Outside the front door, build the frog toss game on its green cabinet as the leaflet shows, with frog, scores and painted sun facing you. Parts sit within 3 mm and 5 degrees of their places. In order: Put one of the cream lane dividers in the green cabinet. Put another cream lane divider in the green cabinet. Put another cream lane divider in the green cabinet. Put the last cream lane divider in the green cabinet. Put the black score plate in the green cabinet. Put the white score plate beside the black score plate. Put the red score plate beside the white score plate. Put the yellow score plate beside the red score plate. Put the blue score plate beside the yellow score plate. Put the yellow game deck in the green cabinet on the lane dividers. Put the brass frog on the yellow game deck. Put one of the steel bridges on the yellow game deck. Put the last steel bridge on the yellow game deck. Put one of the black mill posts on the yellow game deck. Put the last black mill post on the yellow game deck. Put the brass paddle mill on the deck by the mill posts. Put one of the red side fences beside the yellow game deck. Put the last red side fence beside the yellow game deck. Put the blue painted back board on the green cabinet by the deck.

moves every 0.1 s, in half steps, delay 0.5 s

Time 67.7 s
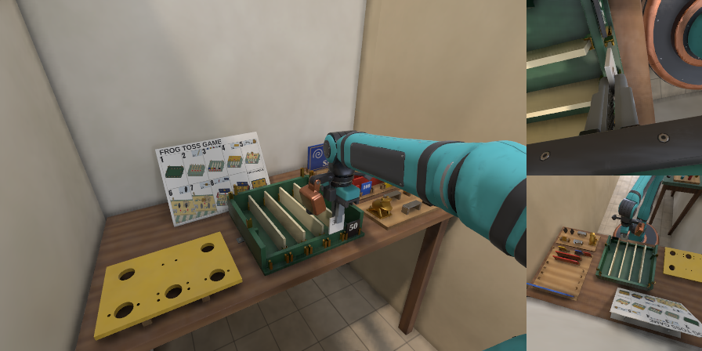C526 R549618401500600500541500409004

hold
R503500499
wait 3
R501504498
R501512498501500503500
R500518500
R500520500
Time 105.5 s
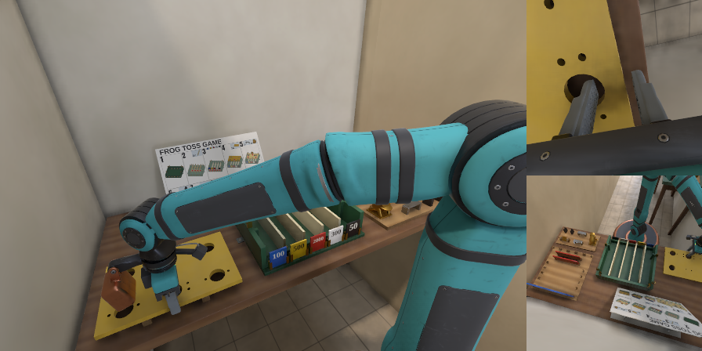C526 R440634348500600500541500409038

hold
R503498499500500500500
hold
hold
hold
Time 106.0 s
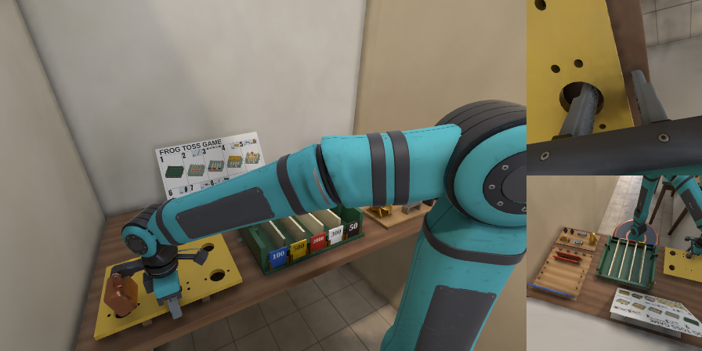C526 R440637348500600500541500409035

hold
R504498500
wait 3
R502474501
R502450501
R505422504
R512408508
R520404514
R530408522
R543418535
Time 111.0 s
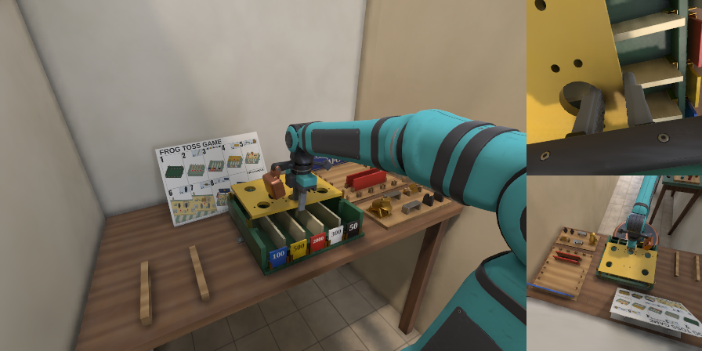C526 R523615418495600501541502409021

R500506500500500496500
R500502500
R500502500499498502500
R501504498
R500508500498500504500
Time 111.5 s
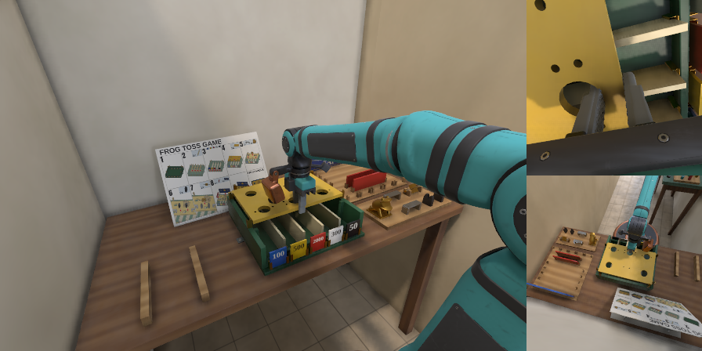C526 R523618418501600500541499409021

R499506502
R498506504503500503500
R499508502508500506500
R500512500511500505500
R500516500513500506500
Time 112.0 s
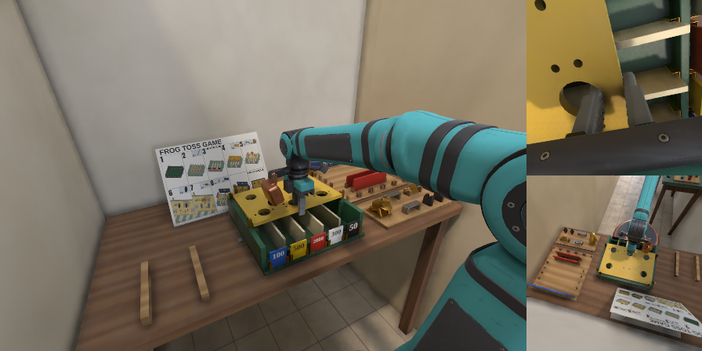C526 R523620418503600497541496409021

R500512500511500505500
hold
R501498498
hold
hold
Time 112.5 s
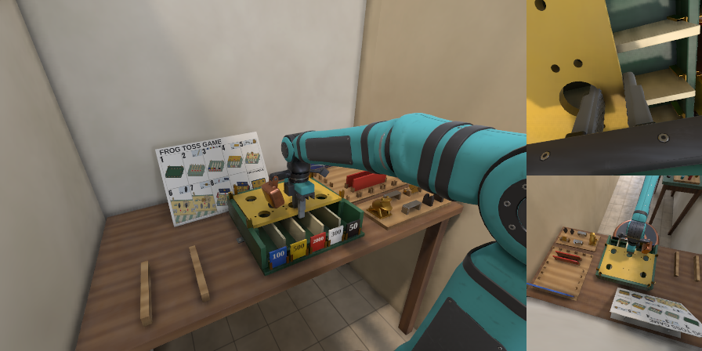C526 R523623419501600499541499409021

R501500498500500500517
hold
hold
hold
hold
hold
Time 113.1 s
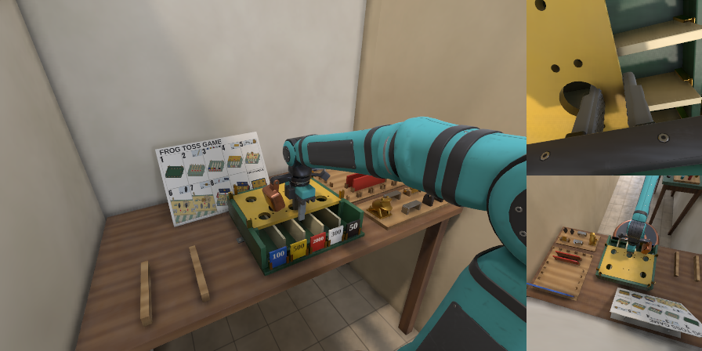C526 R523625419499600502541502409021

hold
hold
R498500499
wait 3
R501474498
R503448497500500500534
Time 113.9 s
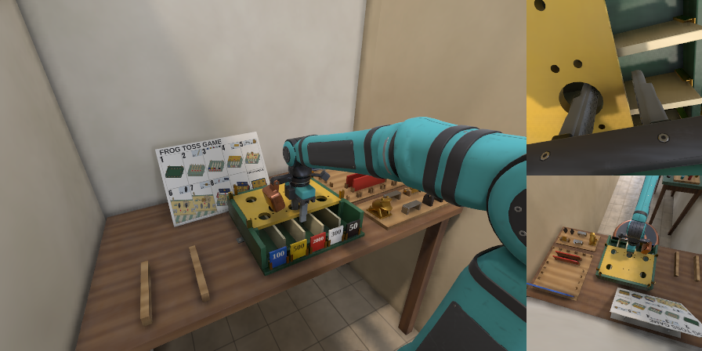C526 R523625419500600502541502409038

R513422501500502500500
R525416503500506500500
R538430508500520500500
R550452511500532500500
R561476514500542500500
R571488515500546500500
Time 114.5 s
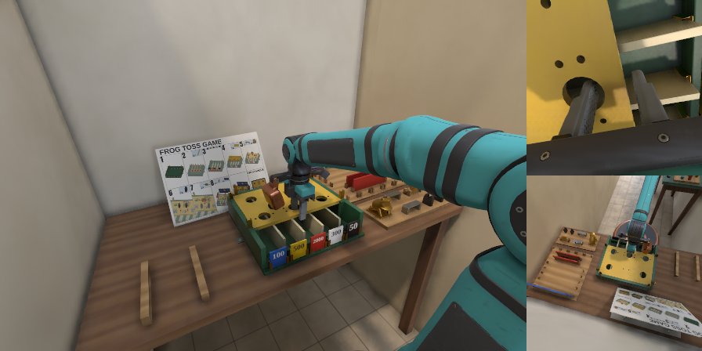C526 R523621419500600502541502409048

R576494516500546500500
R580496517500546500500
R580498519500546500500
R579498517500546500500
R579498517498546498500
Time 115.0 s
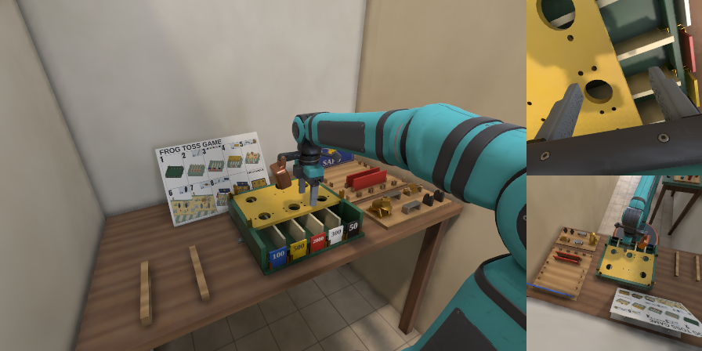C526 R531608421499600502525502403072

R580496517500546498500
R581496518500546498500
R581496518500546500500
R580496517500546500500
R580498518499544498500
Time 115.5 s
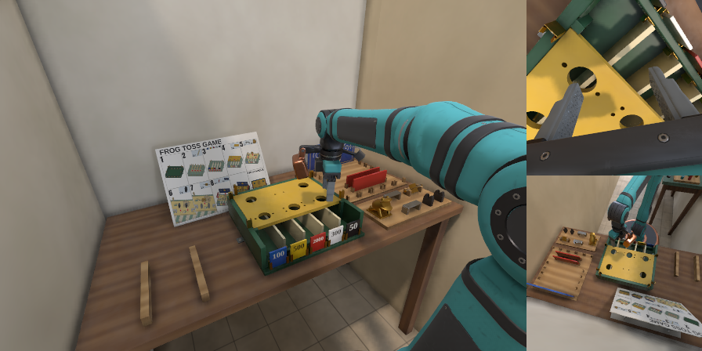C526 R549607425499600502489502401072

R579496518499544498500
R580496517499546498500
R580496517500546500500
R579498518499546498500
R577498517499546499500
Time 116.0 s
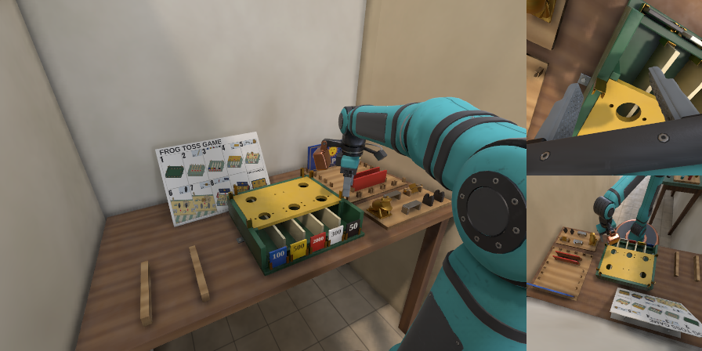C526 R567607430499600501454501411072

R577498516500544497500
R569508513501542498500
R558520510501536498500
R540534507500524500500
R522542505
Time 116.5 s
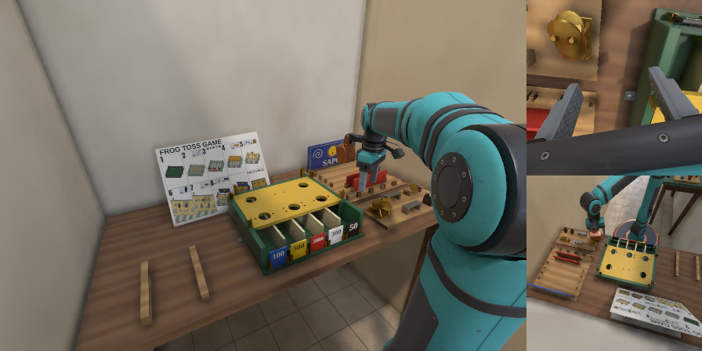C526 R585607434499600500426500433072

R508532502
R501514498501500498500
hold
hold
hold
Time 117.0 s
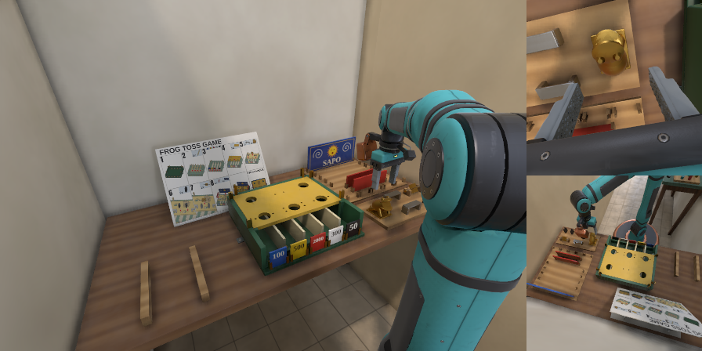C526 R599610437500600500409500458072

hold
hold
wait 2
R495512496
R494530493
R494544493498498499500
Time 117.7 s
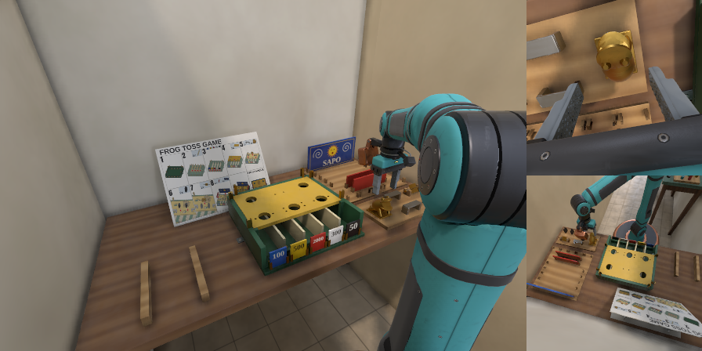C526 R601614438500600500409500459072

R495548496
R499550497
R499550497
R501546498
R499538497
R499524497
hold
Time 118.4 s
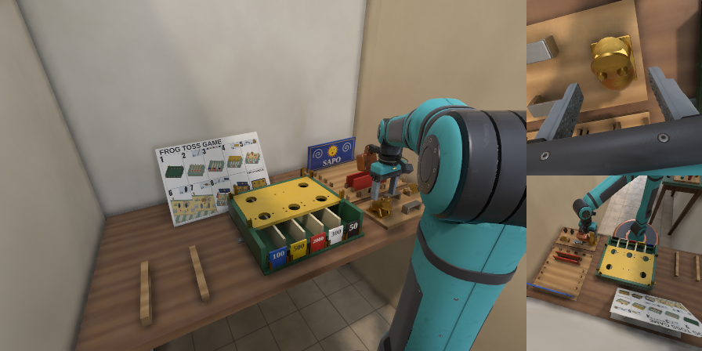C526 R600621437500600500409500458072

hold
R499496497502500501460
R499496497500500500460
R499498497500500500460
R499498497500500500460
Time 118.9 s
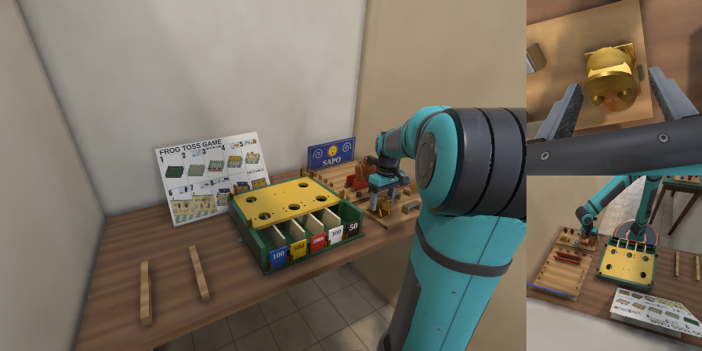C526 R600631437500600499409500458072

R498498499500500500490
R499498497500500500490
R499498497500500500490
hold
hold
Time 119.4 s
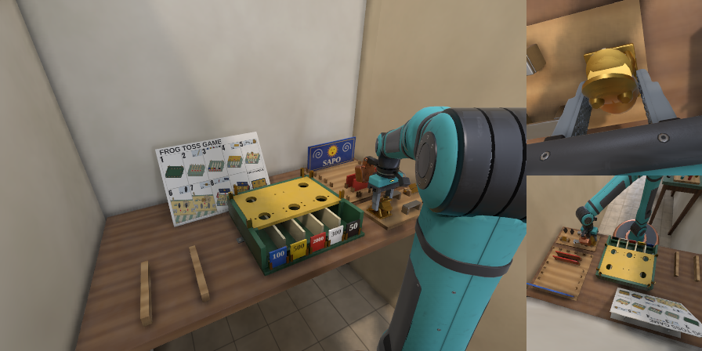C526 R600631437500600499409500458047

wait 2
R499476497
R498452499
R496424500
R491408500
R482404501
R473404501
R459412503
R445420505
R423432509
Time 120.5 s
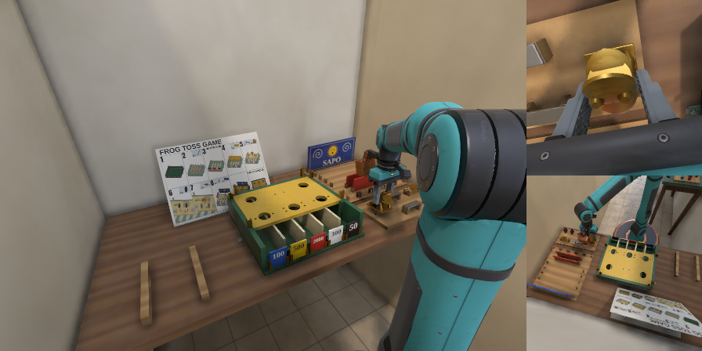C526 R599623437500600499409500458047

R402444512
R384462513
R373480514
R370498515
R367508516
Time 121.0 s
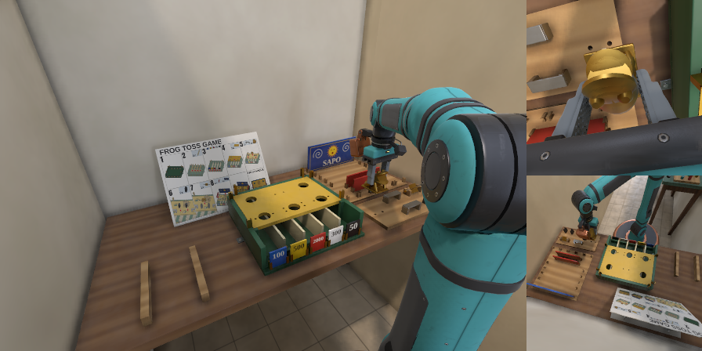C526 R591604438501600499409500458047

R369514517
R370514515
R370516515
R370516515
R369516517
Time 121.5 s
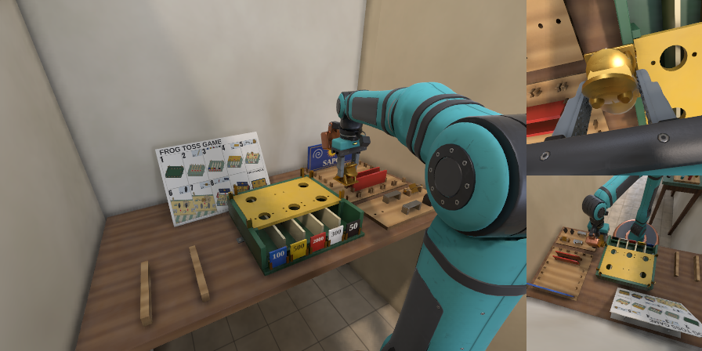C526 R565599442501600499409501458047

R372516516
R377514514
R389514513
R416508510
R445506505
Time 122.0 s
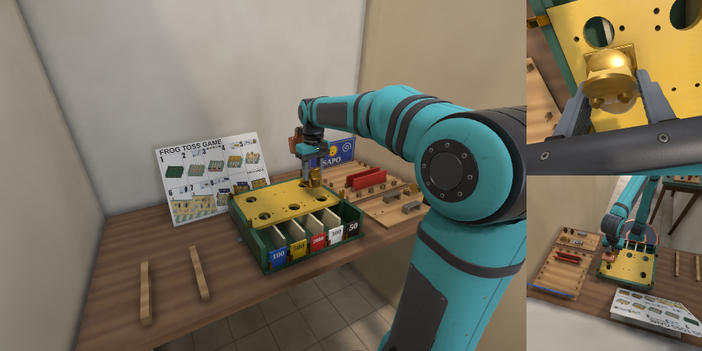C526 R535603446501600499409501458047

R472500503
R489498499502502501500
R498496499
hold
hold
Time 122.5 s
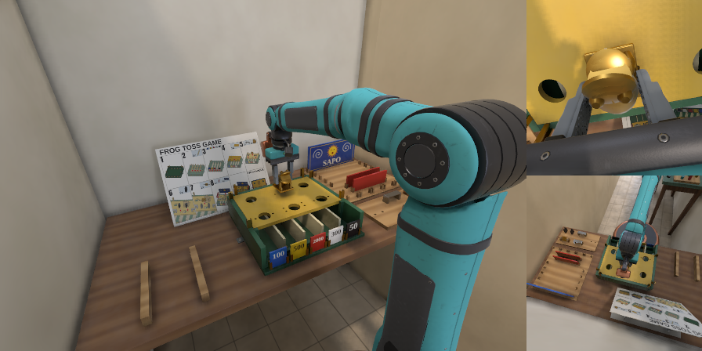C526 R511606449501600499409501458047

hold
hold
R503496499
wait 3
R502502496
R500510496502498501500
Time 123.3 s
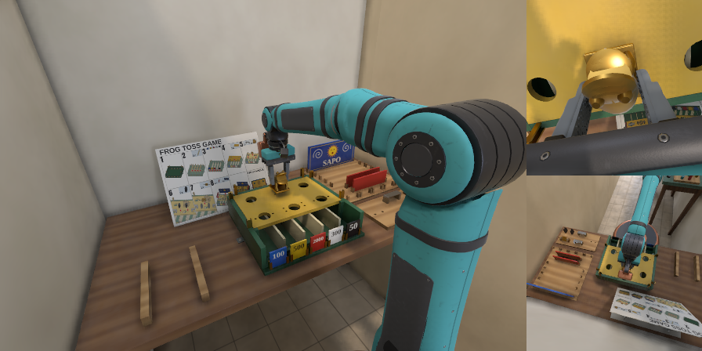C526 R509607450501600500409500459047

R500514496
R502512496
R501510498
R501508498
R501506498
R501508498500500500525
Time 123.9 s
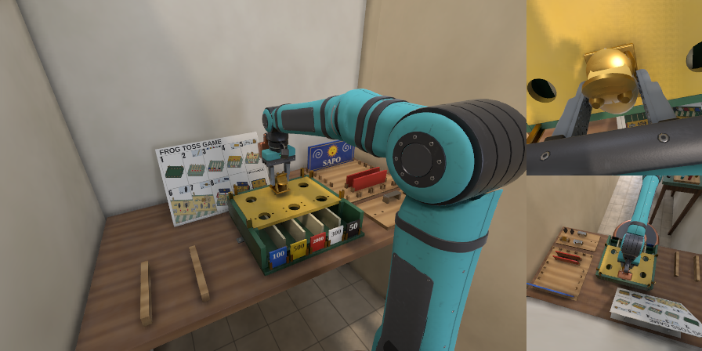C526 R509608450500600500409500459047

hold
hold
hold
hold
hold
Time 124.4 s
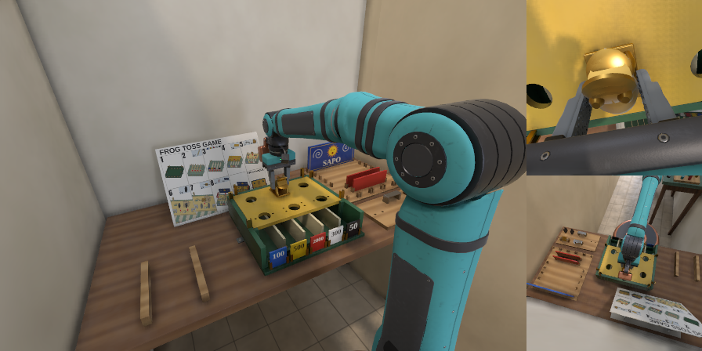C526 R509612449500600501409500458047

R501476498
R501452498
R501422498
R503408497500500500472
R520408496500496500500
R542424495500488500500
R570458493500476500500
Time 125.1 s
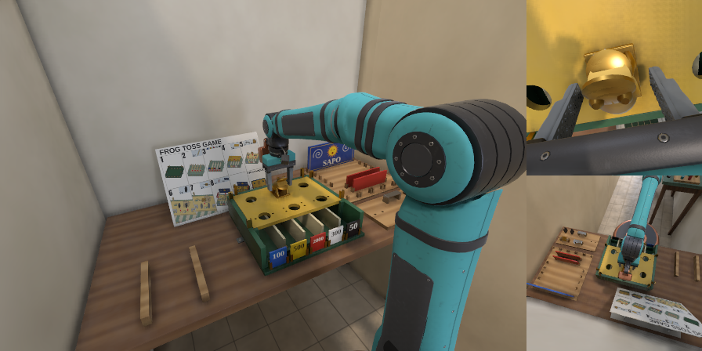C526 R509612449500600500409500458072

R591492491500464500500
R609520489500458500500
R616530488500456500500
R620534488498456499500
R620534488500456497500
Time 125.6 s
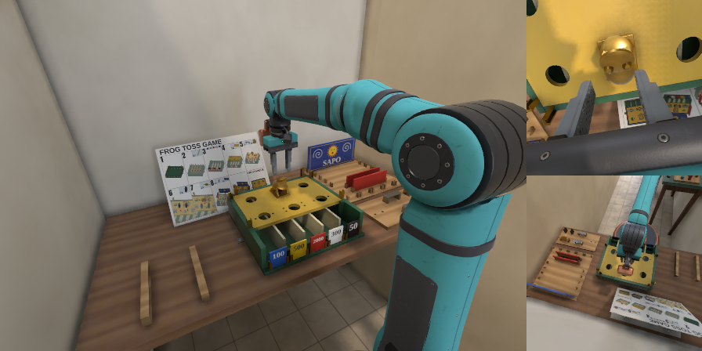C526 R512594449500600501410500456044

R620534488501456499500
R620536486501456499500
R620536488502456499500
R620536489501456497500
R620534488499456498500
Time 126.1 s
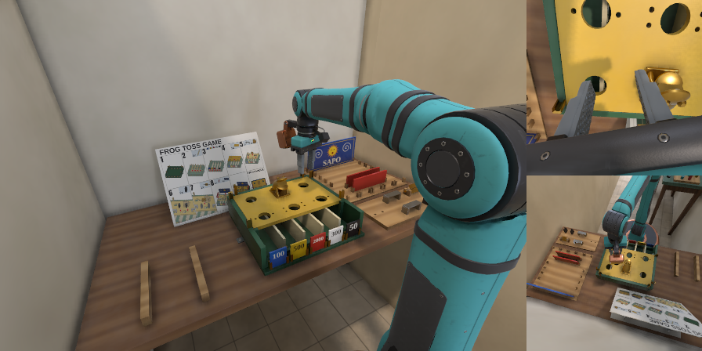C526 R535597447499600500428500431044

R619534489499456498500
R620536488499456498500
R620536488501456497500
R619534489501456498500
R620534487500456498500
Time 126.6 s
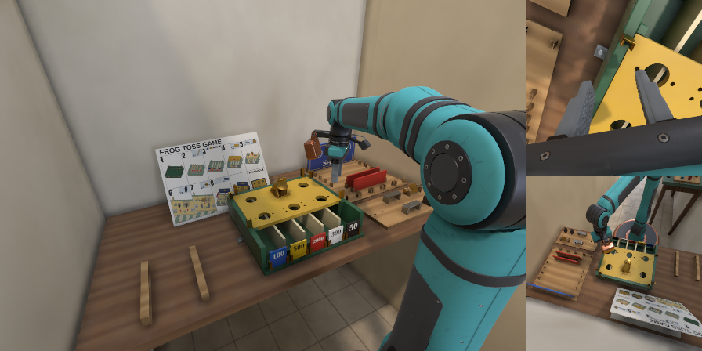C526 R562605445499600501456500410044

R619536487500456498500
R620536488500456498500
R620536488500456498500
R618534490500456496500
R605530490501462496500
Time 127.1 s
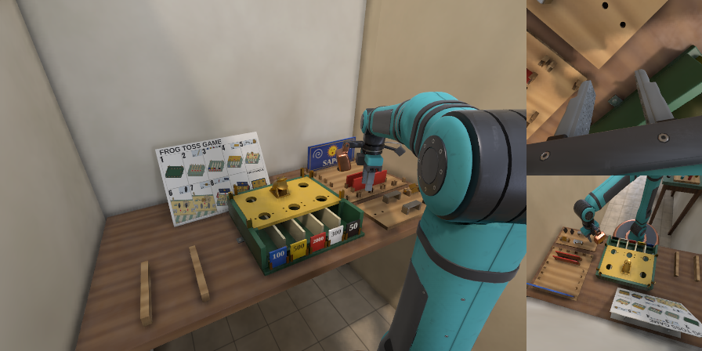C526 R589613443499600501489500401044

R589524491500468498500
R563516493499476497500
R540512495499484497500
R519504497
hold
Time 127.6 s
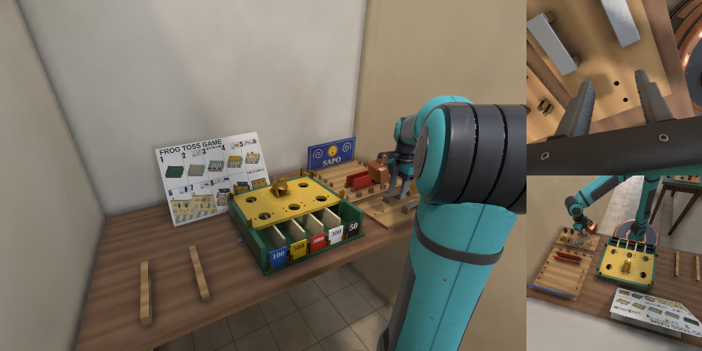C526 R616622440499600500524501403044

hold
hold
hold
hold
hold
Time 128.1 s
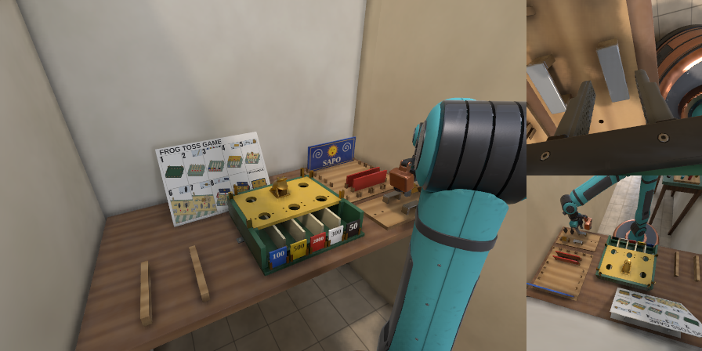C526 R630626439500600500541500409044

hold
hold
R495514498
R493530497502500501500
R493542497
R495538496
R497526497
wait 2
R501496498500500500460
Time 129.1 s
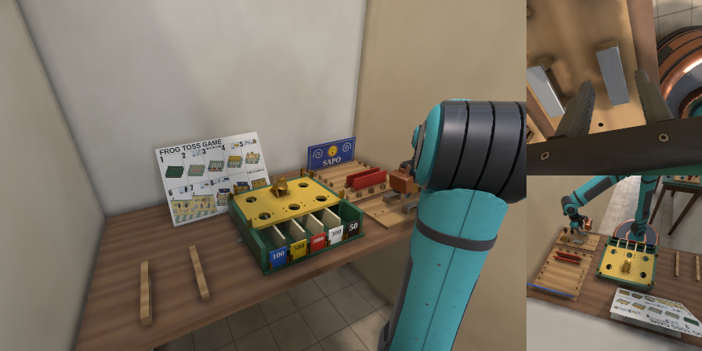C526 R629628439500600500541500409044

R501496498500500500460
R501498498500500500470
R498498499
hold
hold
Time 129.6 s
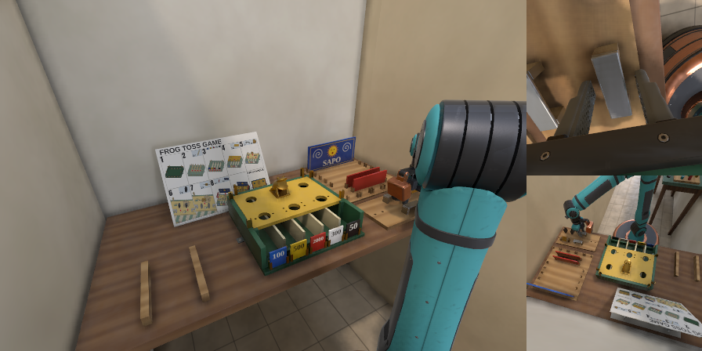C526 R629634439500600501541501409044

R499476497
R499454497
R495428496
R487418494
R476414494
R467416492
R448422488
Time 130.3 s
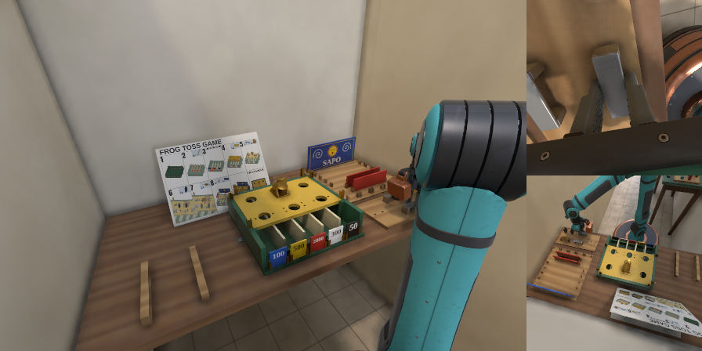C526 R629633439500600500541501409023

R430430484
R408444481
R392460478
R381476477
R377488476
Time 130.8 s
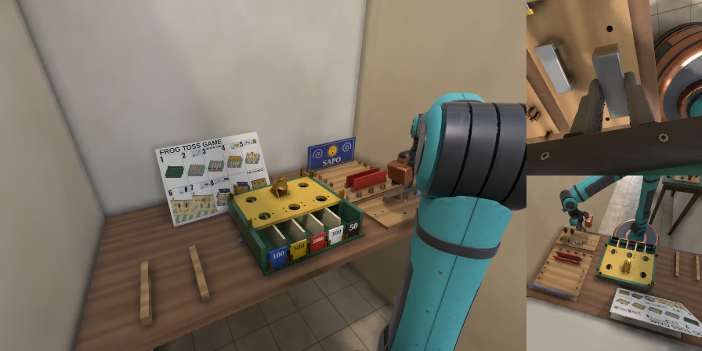C526 R626616438500600501541501409023

R377496476
R375498475
R375498475
R376496473
R377498476
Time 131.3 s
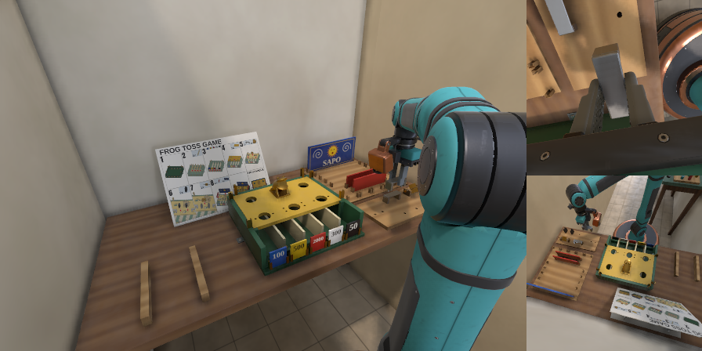C526 R605605435500600501541500409023

R375498475
R375498475
R375498475
R378498474
R377498476
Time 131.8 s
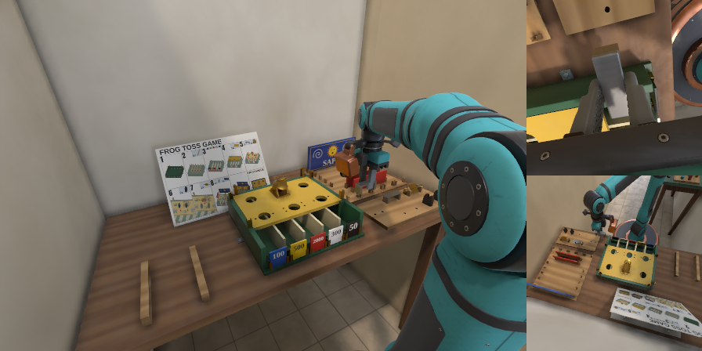C526 R578605430501600500541500409023

R377498476
R375498475
R375498475
R375498475
R377500476
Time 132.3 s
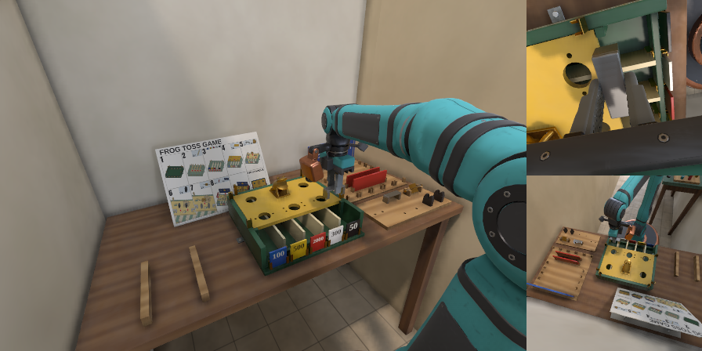C526 R550605425501600501541500409023

R377500476
R379502477
R387506478499498502500
R417520485
R450530489
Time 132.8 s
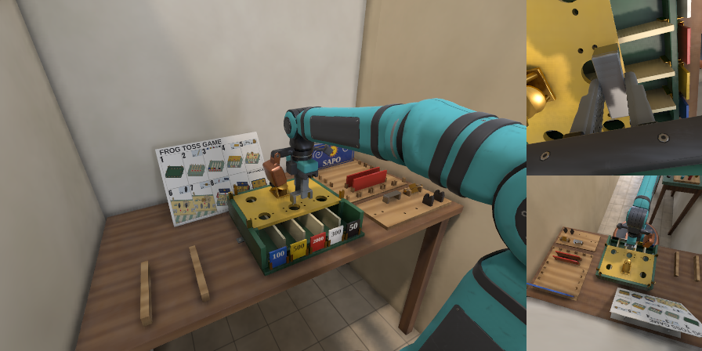C526 R522604419501600501541500409023

R480526495
R495514498
hold
hold
hold
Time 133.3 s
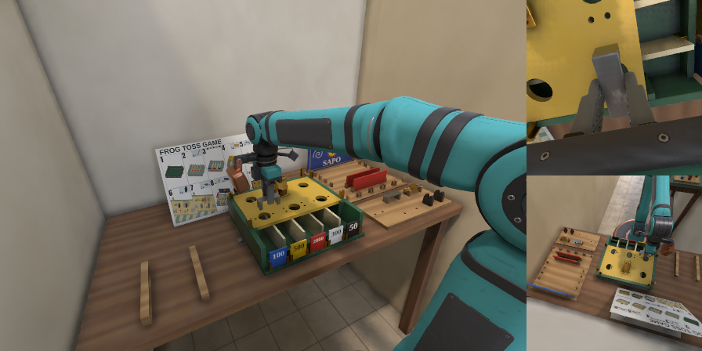C526 R497606415501600501541500409023

hold
hold
hold
R503496499
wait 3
R501506498
R501512498
R501516498499500502500
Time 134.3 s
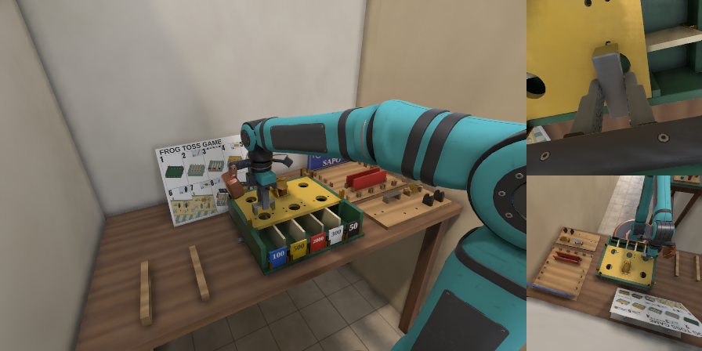C526 R494610414500600500542500409023

R501516498
R501514498
R501510498
R501508498
R501508498500500500521
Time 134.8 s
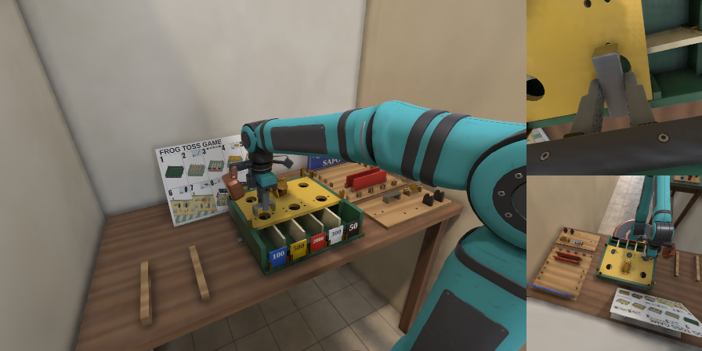C526 R494611414500600500541500409023

hold
hold
hold
hold
hold
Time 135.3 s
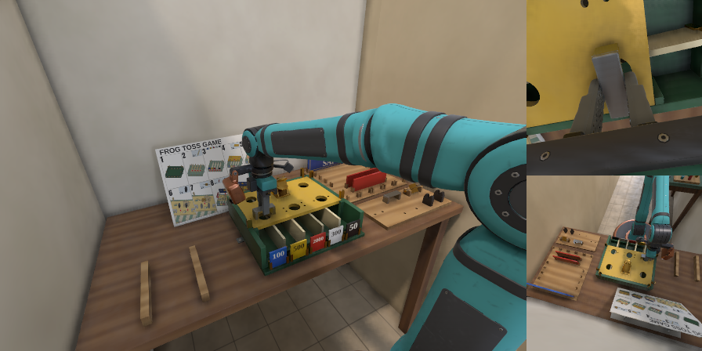C526 R494615414499600500541500409023

R503474499
R510452502
R541446512
R577460524
R607480536
R620494540
R626504542
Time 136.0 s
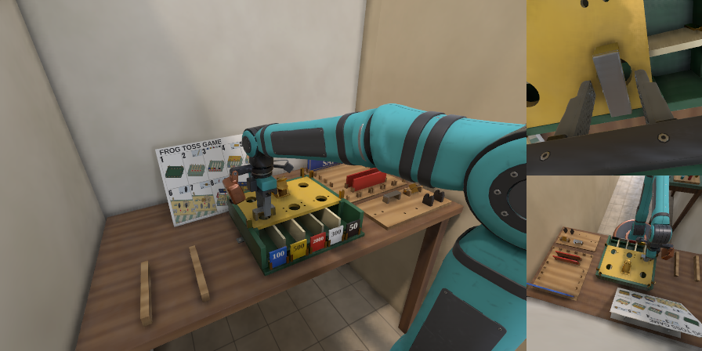C526 R494613414499600500541500409044

R628504543
R628504543
R626504542
R626506542502502496500
R626506542
